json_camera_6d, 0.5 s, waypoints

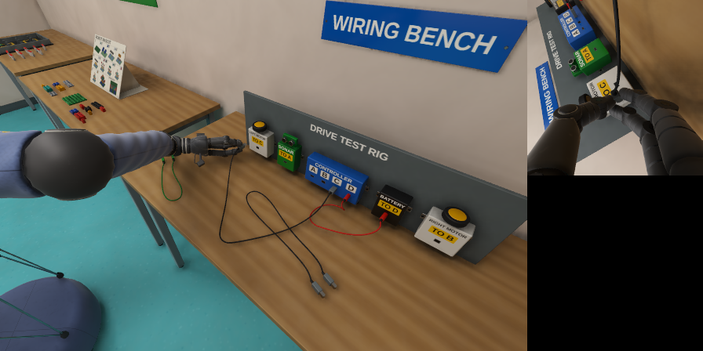R -106 -120 978, 97 -4 22, -20 27 94, 0, tips 0 -11 176, 15 15 179, -15 1 174. Base. Camera 648, -1 -74 -67
{"arm": {"position": [-0.106, -0.120, 0.978], "rotation": [0.098, 0.962, -0.254, -0.205, 0.269, 0.941], "gripper": 0.000, "thumb": [0.000, -0.011, 0.176], "index": [0.015, 0.015, 0.179], "middle": [-0.015, 0.001, 0.174]}, "base": [0.000, 0.000, 0.000]}

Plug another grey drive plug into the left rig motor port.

{"arm": {"position": [-0.089, -0.110, 0.973], "rotation": [0.106, 0.960, -0.259, -0.193, 0.275, 0.942], "gripper": 0.000, "thumb": [0.000, 0.000, 0.172], "index": [0.015, -0.003, 0.171], "middle": [-0.015, -0.001, 0.174]}, "base": [0.000, 0.000, 0.000]}
